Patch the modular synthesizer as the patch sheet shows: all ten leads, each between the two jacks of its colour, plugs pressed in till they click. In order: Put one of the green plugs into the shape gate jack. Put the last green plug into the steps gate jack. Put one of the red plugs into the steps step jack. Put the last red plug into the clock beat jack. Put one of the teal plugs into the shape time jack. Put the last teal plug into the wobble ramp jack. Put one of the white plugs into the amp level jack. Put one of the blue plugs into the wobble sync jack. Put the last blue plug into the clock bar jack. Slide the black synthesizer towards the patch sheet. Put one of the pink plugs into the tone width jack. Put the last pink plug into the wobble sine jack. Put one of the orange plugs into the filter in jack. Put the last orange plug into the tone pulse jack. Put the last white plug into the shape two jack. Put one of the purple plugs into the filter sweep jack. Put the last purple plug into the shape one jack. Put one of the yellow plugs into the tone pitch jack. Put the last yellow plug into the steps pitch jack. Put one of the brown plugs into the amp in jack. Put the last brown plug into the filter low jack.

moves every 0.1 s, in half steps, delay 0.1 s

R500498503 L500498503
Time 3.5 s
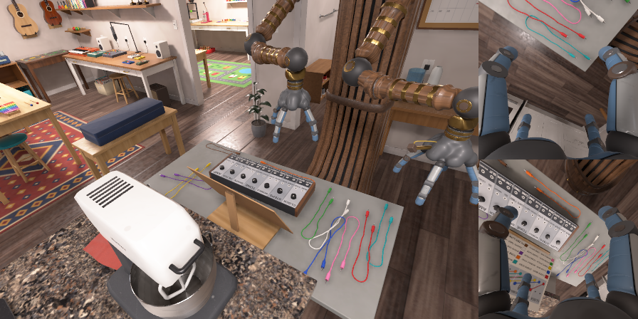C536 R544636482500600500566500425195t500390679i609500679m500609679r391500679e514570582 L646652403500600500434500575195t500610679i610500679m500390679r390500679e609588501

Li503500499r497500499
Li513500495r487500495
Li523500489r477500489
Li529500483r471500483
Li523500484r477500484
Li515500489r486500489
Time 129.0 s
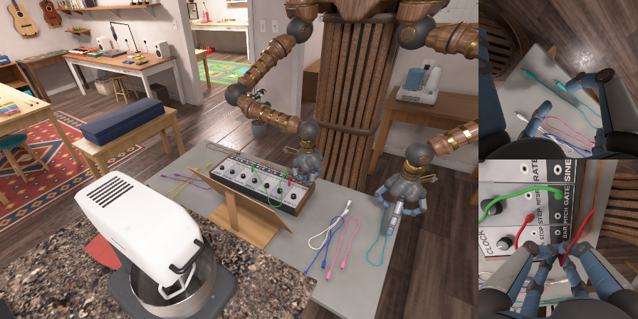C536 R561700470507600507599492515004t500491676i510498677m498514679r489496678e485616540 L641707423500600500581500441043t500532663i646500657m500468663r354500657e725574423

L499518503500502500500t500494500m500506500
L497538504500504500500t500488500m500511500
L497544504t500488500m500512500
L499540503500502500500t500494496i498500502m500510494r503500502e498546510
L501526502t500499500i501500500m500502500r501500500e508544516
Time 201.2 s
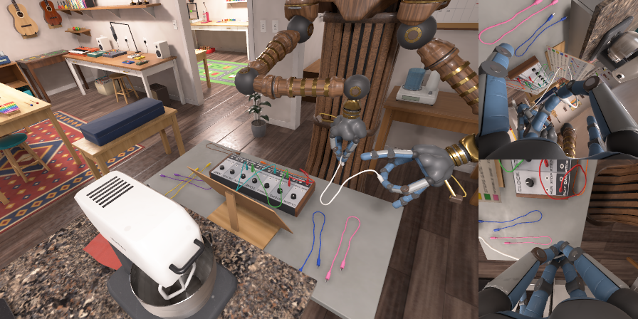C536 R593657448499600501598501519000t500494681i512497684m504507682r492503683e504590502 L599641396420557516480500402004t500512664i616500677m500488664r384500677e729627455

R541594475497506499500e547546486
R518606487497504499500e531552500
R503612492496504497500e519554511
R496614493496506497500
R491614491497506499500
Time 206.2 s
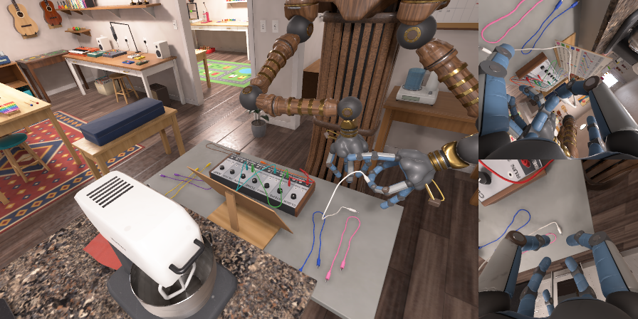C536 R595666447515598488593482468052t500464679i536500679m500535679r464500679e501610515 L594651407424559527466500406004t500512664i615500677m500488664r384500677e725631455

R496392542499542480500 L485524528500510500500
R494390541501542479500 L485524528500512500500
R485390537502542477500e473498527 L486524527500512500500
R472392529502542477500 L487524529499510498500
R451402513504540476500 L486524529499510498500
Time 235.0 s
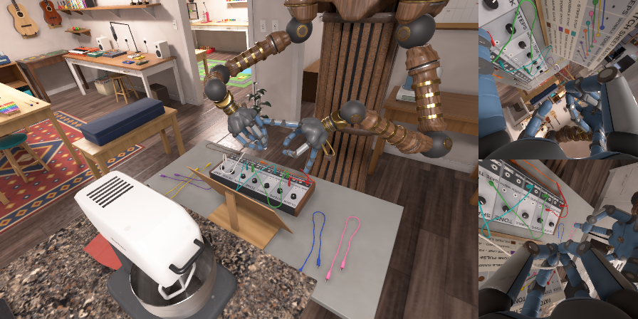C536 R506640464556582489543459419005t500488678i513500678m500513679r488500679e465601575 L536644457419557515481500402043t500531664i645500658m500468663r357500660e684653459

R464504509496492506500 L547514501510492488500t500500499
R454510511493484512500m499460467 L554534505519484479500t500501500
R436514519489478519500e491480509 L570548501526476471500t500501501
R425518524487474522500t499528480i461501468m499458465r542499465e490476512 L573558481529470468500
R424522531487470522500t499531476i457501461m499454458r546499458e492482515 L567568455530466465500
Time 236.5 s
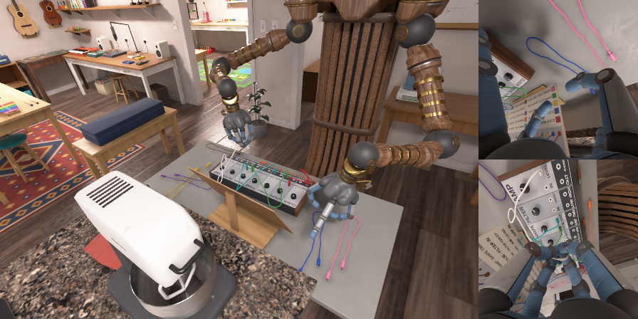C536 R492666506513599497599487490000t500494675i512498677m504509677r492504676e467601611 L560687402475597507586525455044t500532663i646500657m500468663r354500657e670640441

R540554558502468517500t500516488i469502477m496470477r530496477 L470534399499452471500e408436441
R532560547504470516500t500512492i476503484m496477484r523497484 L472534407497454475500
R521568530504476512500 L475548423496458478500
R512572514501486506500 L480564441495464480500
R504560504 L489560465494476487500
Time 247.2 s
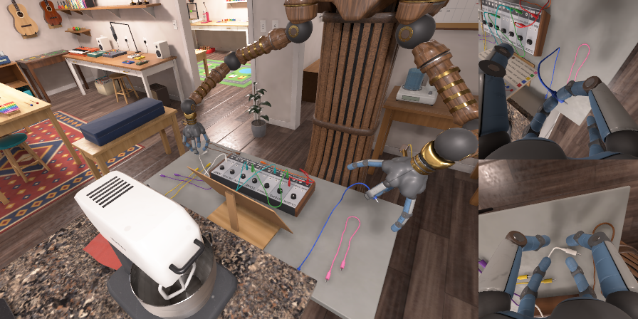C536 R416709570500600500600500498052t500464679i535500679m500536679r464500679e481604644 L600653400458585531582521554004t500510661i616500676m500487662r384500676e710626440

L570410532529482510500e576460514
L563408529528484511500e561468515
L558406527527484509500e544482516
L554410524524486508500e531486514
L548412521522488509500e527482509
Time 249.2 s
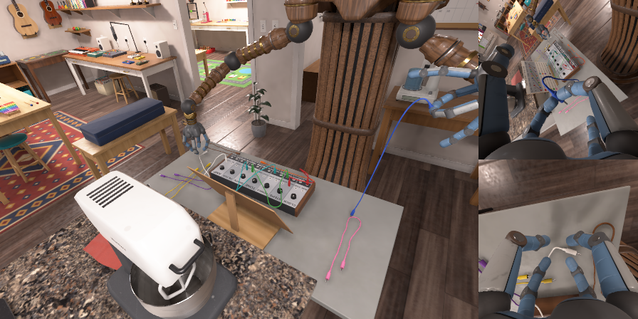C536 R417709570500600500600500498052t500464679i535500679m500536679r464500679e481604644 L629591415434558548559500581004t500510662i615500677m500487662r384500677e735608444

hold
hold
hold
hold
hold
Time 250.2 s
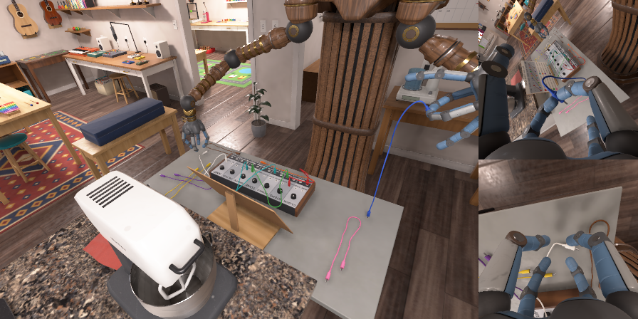C536 R417699569500600500600500497052t500464679i535500679m500536679r464500679e481598647 L626594415434557548559500581004t500510662i615500677m500487662r384500677e733611444

R557430438497514490500e480476487 L471536496500498500500e486516498
R569440423499514489500 L472538498500494500500
R575448421499514489500 L475538499497492499500
R576456420498516487500 L477540503497492499500
R578458419498516487500e477502458 L475538503499492498500
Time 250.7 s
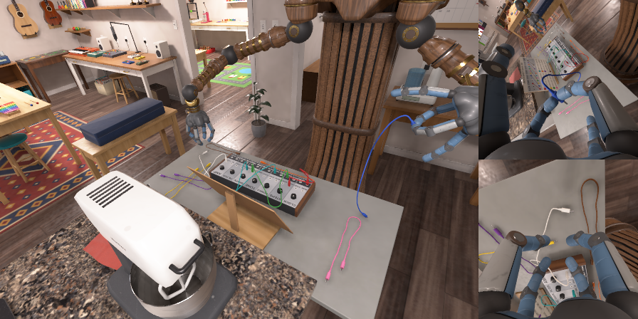C536 R434682551507600498598492484052t500464679i535500679m500536679r464500679e477596642 L618605414432558546556500583004t500510662i615500677m500487662r384500677e729618446

R579460416501514488500e474500453 L475540503499492498500
R576460415501514488500e475506445 L475540503498492501500
R577464417500516487500e477508444 L477540503498492501500
R577464417499516489500e478508442 L476540505499492498500
R577464417499514489500e479510439 L476540505499492498500
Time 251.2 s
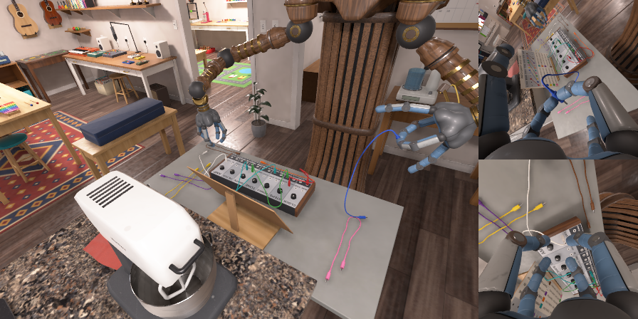C536 R456671527517598497593483469052t500464679i535500679m500536679r464500679e470596629 L611617414430559540550500587004t500510662i615500677m500487662r384500677e726625450

R578464419501514488500e480510432 L477540507500492500500
R578464419501514488500e482512428 L477540507500492500500
R577466417501514488500e483508426 L479540506498494501500
R577468417501516488500e484508423 L478540504498492501500
R577466417501516488500e488508421 L476540505499492498500
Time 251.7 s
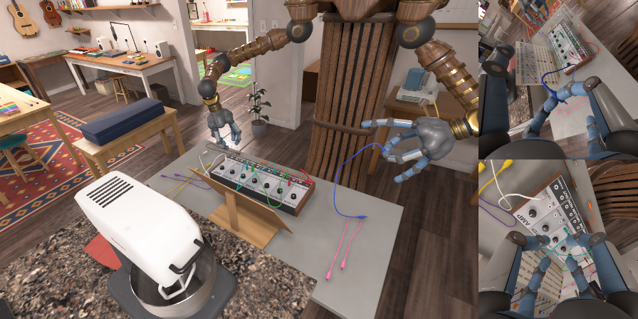C536 R477662504526596495586474456052t500464679i535500679m500536679r464500679e465598609 L603628415427559535544500590004t500510662i615500677m500487662r384500677e723633455

R578468419501514488500e490506418 L476540505499492498500
R578468419501514488500e493504414 L477540507500492500500
R577468417501514488500e497506412 L477540507500492500500
R577466417503514487500e500504411 L477540507498492501500
R578468419503514487500e505502411 L477540507498492501500
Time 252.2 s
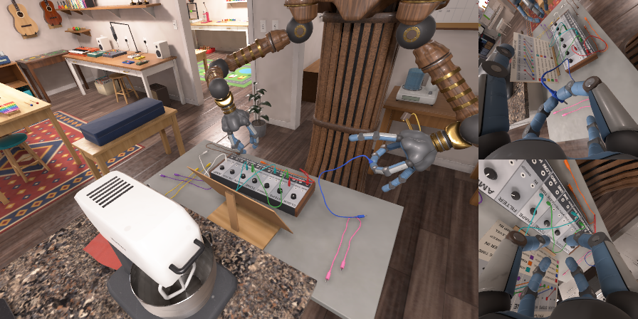C536 R499653480535593493576467444052t500464679i535500679m500536679r464500679e464599586 L596640416425559530537500593004t500510662i615500677m500487662r384500677e719640461

R578470419501514488500e507500411 L477540507500492500500
R578470419501514488500e511498410 L477540507500494500500
R578468419503514487500e515498410 L477540507498494501500
R577470417504514489500e522500409 L475540508500492500500
R578472419504514489500e524496410 L477540507500492500500
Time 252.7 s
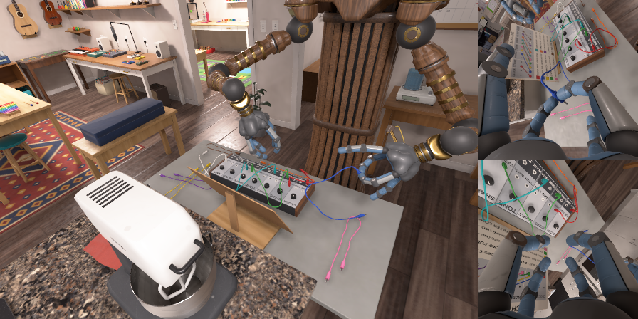C536 R521644457544589492564462433052t500464679i535500679m500536679r464500679e467598560 L589652417423559525531500595004t500510662i615500677m500487662r384500677e714647468

R579472421504514489500e528494412 L477540507500492500500
R578470419503514487500e532494412 L475540508500492500500
R578472419503514487500e536494415 L475540508499492503500
R577478422504514489500e540494418 L477540507499492503500
R574492432502512490500e540500429 L477536507500492500500
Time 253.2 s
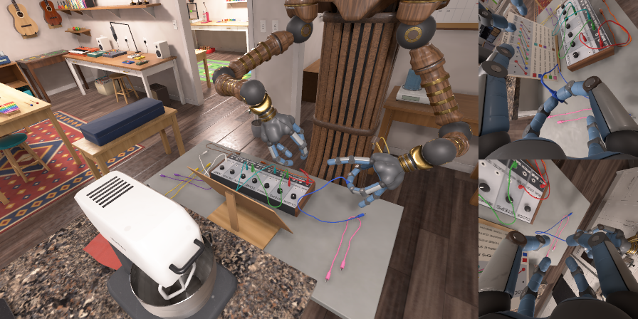C536 R543637433552585491550460423052t500464679i535500679m500536679r464500679e476595536 L582664418420557519524500597004t500510662i615500677m500487662r384500677e709654476

R566504445503510492500e539506443 L479532508500494500500
R547514468e528510466 L485524505500496500500
R530522488498502496500e517516485 L491514504
R525538497497502499500
R534552497
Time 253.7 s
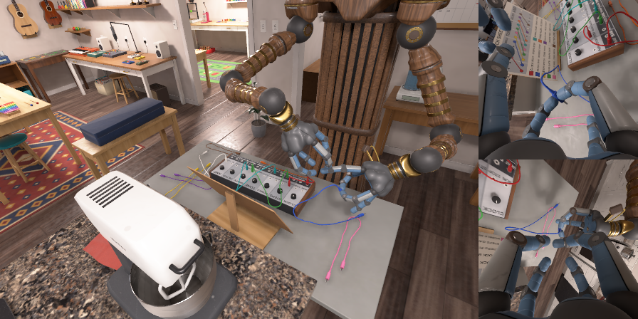C536 R557640422556582490543460419052t500464679i535500679m500536679r464500679e483598527 L578671419420557517520500598004t500510662i615500677m500487662r384500677e706656479

R548564494
R554572491e532536484
R550570493e530532485
R542562495e529528486
R532548497e524524490
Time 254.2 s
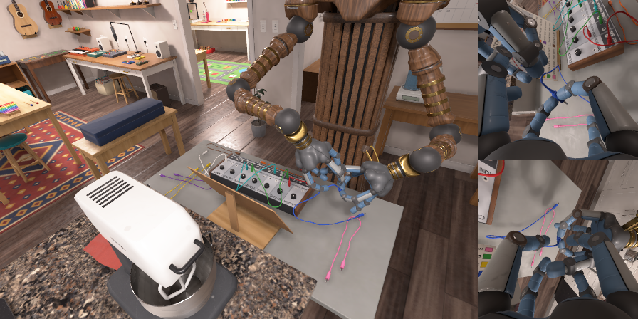C536 R571659419556582489543460419052t500464679i535500679m500536679r464500679e491607523 L578671419420557517520500598004t500510662i615500677m500487662r384500677e706656478

R520528499e516516492
R510512502e509508496
Re505502497
hold
hold
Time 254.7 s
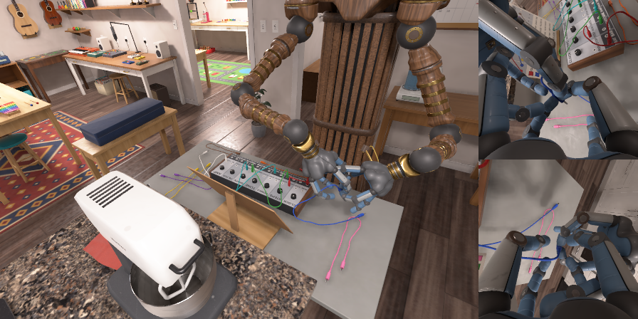C536 R575665419556582489543460419052t500464679i535500679m500536679r464500679e493609522 L578671419420557517520500598004t500510662i615500677m500487662r384500677e706656479

hold
hold
R498498505 L497498504
R496500506
hold
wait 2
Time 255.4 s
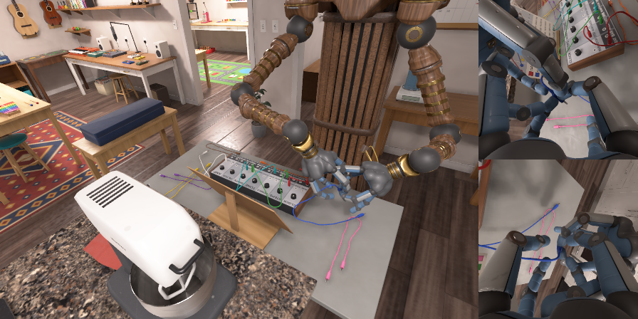C536 R574665419556582489543460419052t500464679i535500679m500536679r464500679e493609523 L577671419420557517520500598004t500510662i615500677m500487662r384500677e706656479

hold
R500496504t500506500i494500500m500494500r505500500
R500494504
Rt500506500i494500500m500494500r505500500
Rt500506500i494500500m500494500r506500500
Rt500506500i494500500m500494500r505500500
Rt500506500i494500500m500494500r506500500
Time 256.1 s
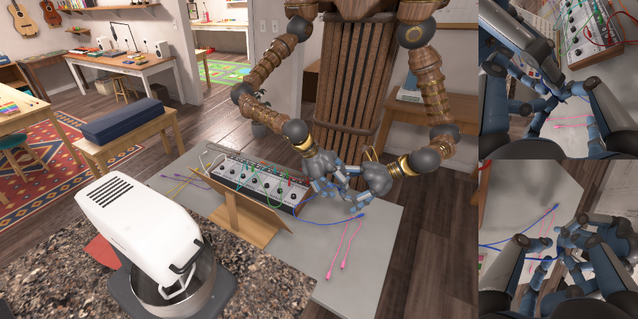C536 R574665419556582489543460419035t500474679i527500680m500528679r471500679e493609523 L577671419420557517520500598004t500510662i615500677m500487662r384500677e706656479

Rt500506499i493500499m500494499r506500499
Rt500506499i493500499m500494499r506500499
Rt500505500i493500500m500494500r505500500
Rt500504500i494500500m500495500r504500500
Rt500504500i494500500m500495500r504500500
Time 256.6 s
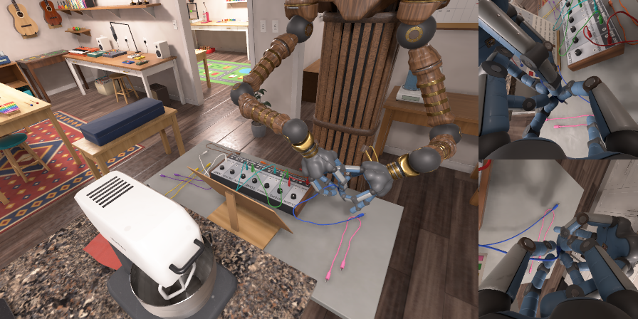C536 R574664419556582489543460419018t500482679i519500680m500520679r479500679e493609523 L577671419420557517520500598004t500510662i615500677m500487662r384500677e706656479

Rt500505500i493500499m500494500r505500500
Rt500505500i494500499m500495500r505500500
Rt500505500i494500499m500494500r505500500
Rt500505500i494500500m500494500r505500500
Rt500505500i499500500m500494500r505500500 Lt500478480m501534464
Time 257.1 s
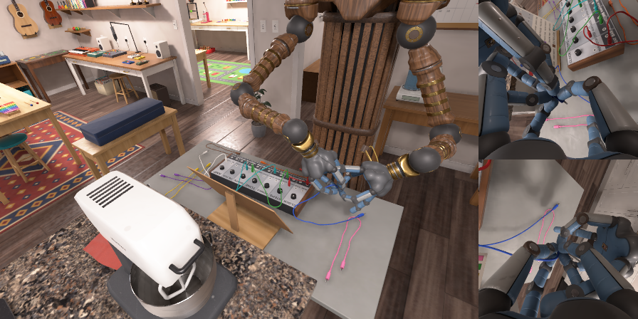C536 R574664419556582489543460419005t500488679i512500680m500513680r485500679e493609523 L577671419420557517520500598004t500510662i615500677m500487662r384500677e706656479

Rt500506500i500500499m500495499r506500500
Rt500501499m500498498r506500499
Rm500499498r508500499
Rr509500500
Rr510500500
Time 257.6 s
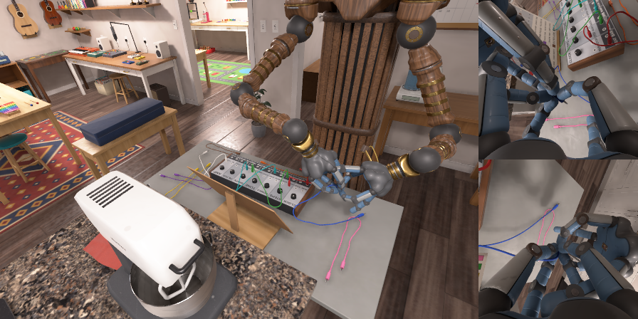C536 R574664419556582489543460419004t500489679i513500679m500513680r490500681e493609523 L577671419420557517520500598003t500510662i615500677m500487662r384500677e706656479

Rt500506497i493500496m500491496r509500494
Rt500513492i482500489m500481488r520500484
Rt500520487i472500481m500471480r529500475
Rt500519488m500472481r528500478 L499498503
Rt500514492i479500488m500479487r522500485
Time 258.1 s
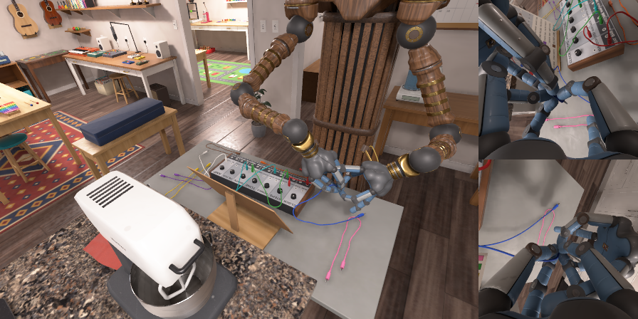C536 R574665419556582489543460419000t500491678i511500678m499510678r491500680e493609523 L577671419420557517520500598003t500510662i615500677m500487662r384500677e706656479

Rm501479487
hold
hold
hold
hold
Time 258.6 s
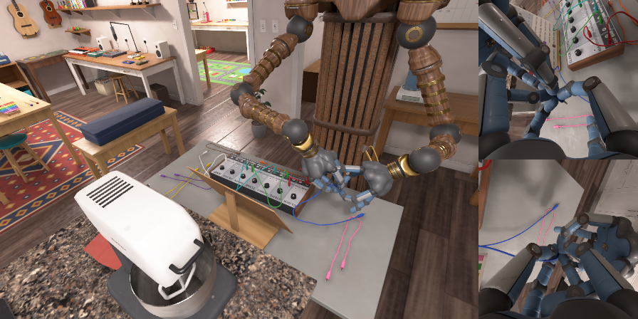C536 R574665419556582489543460419000t500491679i511500678m499510679r491500680e493609523 L577671419420557517520500598003t500510662i615500677m500487662r384500677e706656479

Lt500486488m500523480
Lt500498498m500505497
Lt500501500m500499500
Lt500502500
Lt500502500m500498500
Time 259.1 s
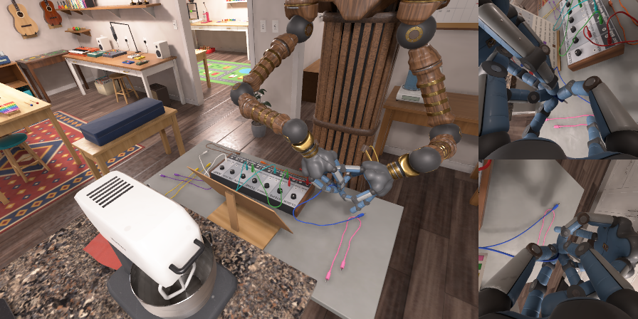C536 R574665419556582489543460419000t500491679i511500678m499510679r491500680e493609523 L578671419420557517520500598006t500512663i615500677m500486663r384500677e706656479

Lt500503500m500497500
Lt500504500m500496500
Lt500504500m500496500
Lt500503500i506500497m500499500r494500497
Li517500491r483500491
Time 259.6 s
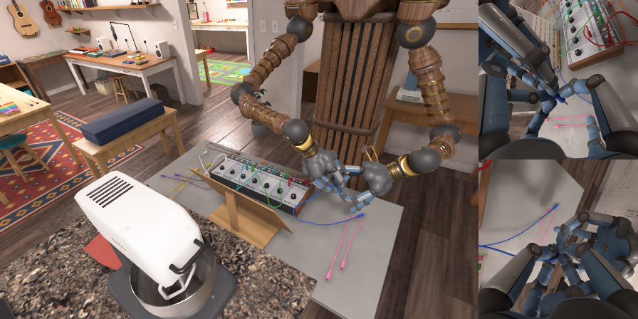C536 R574665419556582489543460419000t500491679i511500678m499510679r491500680e493609523 L577671419420557517520500598015t500517662i616500677m500482662r384500677e706656478

Li520500488r480500488
Li519500488r480500487
Rt500515490i479500486m501477485r524500483 Li516500489r486500490
Rt500517489i476500484m501475483r527500481 L502500504i516500488
Rt500519488i473500482m501472481r529500479 L502500504i518500486
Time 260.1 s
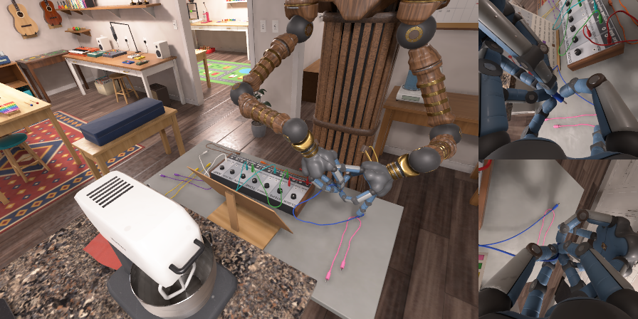C536 R574664419555583489543460419000t500491678i511500678m499510679r491500680e493609523 L578671419420558516520500598015t500517662i632500669m500482662r358500661e706656478

Rt500520487i472500481m501471480r531500477 L502498504499498503500
L501498502i516500487
L501496502i516500486r500500499
hold
Li519500484r498500498
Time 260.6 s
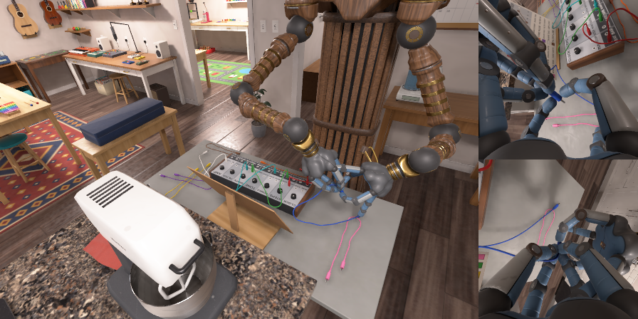C536 R574664419555583489544460419000t500491678i511500678m498510678r491500680e493608523 L578672419420558515519500598015t500517663i635500665m500482662r359500662e706656479

Li520500483r498500498
Li520500482r498500498
Li520500482r498500498
Lt500496500i514500488m500504500r493500494
Li510500492
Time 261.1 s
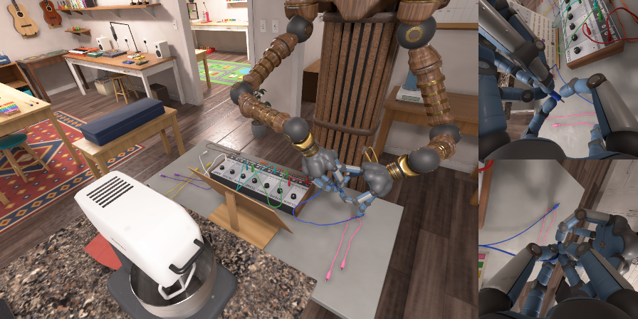C536 R574664419554583489544461419000t500491678i511500678m498510678r491500680e493608522 L578672419421559515519500598014t500517663i638500664m500483662r362500664e706656479

Lt500495500i509500493m500504500r492500493
Lt500495500m500499500
Lt500499499i509500493m500503498r498500498
Lt500498497i505500496m501506495r501500501
Li499500500m501509494r506500505
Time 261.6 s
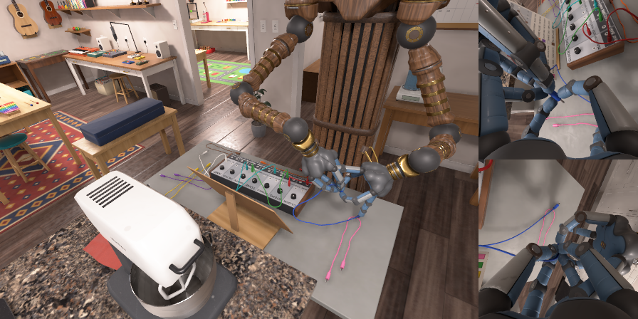C536 R574664419555583489544460419000t500491678i511500678m498510678r491500680e493608523 L578672419420558515519500598008t500513663i634500667m499485663r357500660e706656479

Li495500503m501506497r509500507
Lt500497498i492500505r509500507
Lt500498499i492500505m501503499r508500506
Lm502502499r506500504
Li498500501m502502498r502500501
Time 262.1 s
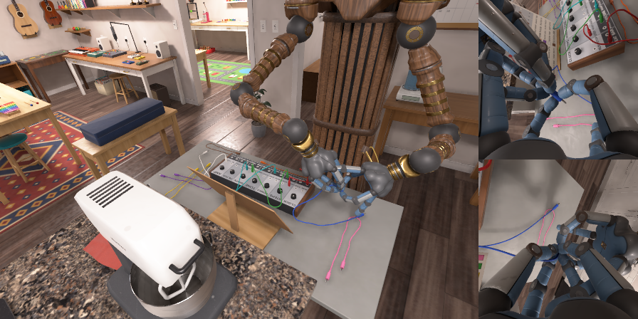C536 R574664419556582489543460419000t500491678i511500678m498510678r491500680e493609523 L578672419419557516519500598008t500513663i625500672m499486663r368500669e706657480

Lm502503497
Lt500497498m501504497r502500501
Li497500501m501505497r506500503
Lt500496497i494500503r508500504
Li493500503m501506496r508500505
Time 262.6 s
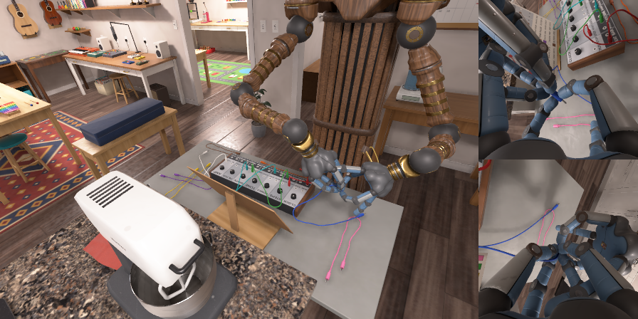C536 R574664419556582489543460419000t500491678i511500678m498510678r491500680e493609523 L578672419419557516519500598007t500513662i622500674m500486662r374500672e706657480

Rt500518488i474500482m502473481r528500479 Lt500496497i495500503r509500504
Rt500506494i488500491m502488490r513500488 Lt500495497i496500502m501507496r508500504
Rt500489499i508500499m502508498r491500497 Lr505500502
Rt500480501i518500501m502518500r481500499 Lt500497498i498500501m501504498r503500501
Rt500480501i520501502m502521502r479500501 Lt500499499i502500499m500502499r499500499
